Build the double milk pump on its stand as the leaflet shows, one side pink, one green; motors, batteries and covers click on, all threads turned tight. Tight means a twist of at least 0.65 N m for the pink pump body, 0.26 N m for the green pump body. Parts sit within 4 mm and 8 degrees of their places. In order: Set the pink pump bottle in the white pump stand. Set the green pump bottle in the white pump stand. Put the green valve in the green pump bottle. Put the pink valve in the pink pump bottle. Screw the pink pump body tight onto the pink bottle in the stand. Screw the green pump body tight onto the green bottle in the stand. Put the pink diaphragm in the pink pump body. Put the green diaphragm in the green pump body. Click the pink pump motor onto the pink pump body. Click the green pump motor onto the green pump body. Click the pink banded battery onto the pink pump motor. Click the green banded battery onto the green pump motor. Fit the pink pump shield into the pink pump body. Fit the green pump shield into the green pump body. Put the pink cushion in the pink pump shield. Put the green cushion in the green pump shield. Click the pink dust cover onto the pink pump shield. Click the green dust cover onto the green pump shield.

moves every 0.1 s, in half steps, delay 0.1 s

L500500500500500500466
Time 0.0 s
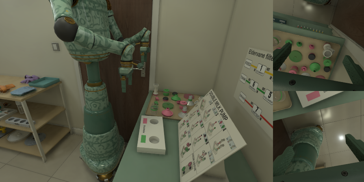C523 R485580442500600499477499403110e429501404 L515562534500600500524500597110e463527582

L503500487502492501500
L510502469502478504500
L530494447502460507500
L557480427501442511500
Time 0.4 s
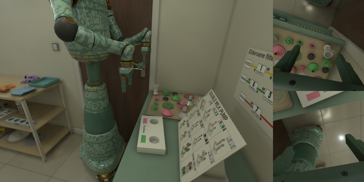C523 R485580442500600499477499403110e429501404 L518562528497600501508500600076e467526575

L579458436498426509500
L592436463495416503500
R499498502 L590426496496416499500
L578430519501418493500
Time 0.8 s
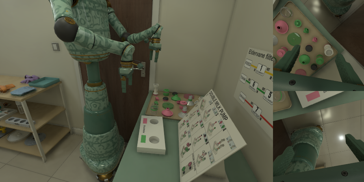C523 R485580441500600499477499403110e429501404 L536550519493600495452501588076e480514560

L557450517506438490500
L536476501511466491500
L519494493508486494500
L508498497
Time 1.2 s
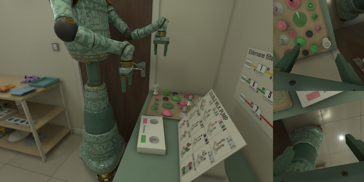C523 R485580442500600499477499403110e429501404 L544544520499600500427500569076e485508558

L502498501501500498500
hold
hold
hold
